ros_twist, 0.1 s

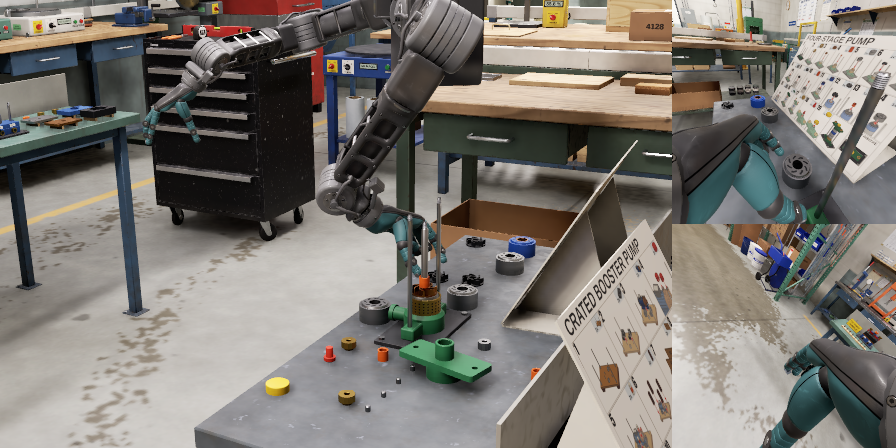R 612 -174 208, 0 0 -100, 100 0 0, 96, tips 15 -12 123, 21 106 124, 4 106 125, -13 107 122. L 62 455 90, -46 39 -80, 65 76 0, 47, tips 15 -4 125, 15 -89 126, 7 -43 74, -10 -40 66. Base. Camera 277 2028 663, -3 -95 -30, -100 4 -2

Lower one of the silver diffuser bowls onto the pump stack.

right_twist: {linear: {x: 0.000, y: 0.000, z: 0.000}, angular: {x: 0.00, y: 0.00, z: 0.00}}
right_gripper: {position: 0.096}
right_thumb: {thumb_x: 0.000, thumb_y: 0.000, thumb_z: 0.000}
right_index: {index_x: 0.000, index_y: 0.000, index_z: 0.000}
right_middle: {middle_x: 0.000, middle_y: 0.000, middle_z: 0.000}
right_ring: {ring_x: 0.000, ring_y: 0.000, ring_z: 0.000}
left_twist: {linear: {x: -0.167, y: -0.023, z: -0.067}, angular: {x: 0.01, y: 0.00, z: -0.11}}
left_gripper: {position: 0.047}
left_thumb: {thumb_x: 0.000, thumb_y: 0.000, thumb_z: 0.000}
left_index: {index_x: 0.000, index_y: 0.000, index_z: 0.000}
left_middle: {middle_x: 0.000, middle_y: 0.000, middle_z: 0.000}
left_ring: {ring_x: 0.000, ring_y: 0.000, ring_z: 0.000}
cmd_vel: {linear: {x: 0.000, y: 0.000}, angular: {z: 0.00}}
